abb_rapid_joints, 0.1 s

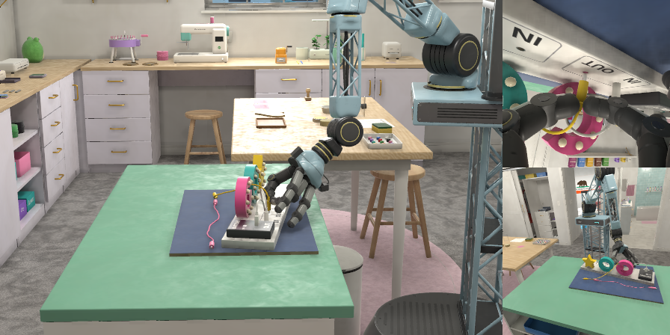R joints -46 51 9 123 28 -48 -108, 543 523 869, 66 40 -63, -58 81 -9, 3, tips 0 -20 160, 30 95 176, 0 6 162, -30 94 177. Torso joints 575. Camera 237 2385 1445, 18 -95 -25, -98 -19 -1
MoveAbsJ [-45.9,51.4,9.1,122.8,27.5,-48.3,-108.2], vmax, fine, tool0;
g_MoveTo 2.6;
Set_thumb [0.0,-19.5,160.5];
Set_index [30.3,94.6,176.1];
Set_middle [0.0,6.4,161.6];
Set_ring [-30.3,94.4,176.5];
Set_torso [575.1];

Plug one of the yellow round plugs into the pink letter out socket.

MoveAbsJ [-46.0,52.0,9.0,122.6,27.3,-48.7,-108.0], vmax, fine, tool0;
g_MoveTo 0.0;
Set_thumb [0.0,5.9,142.4];
Set_middle [0.0,-28.6,131.5];
Set_ring [-30.3,95.0,176.1];
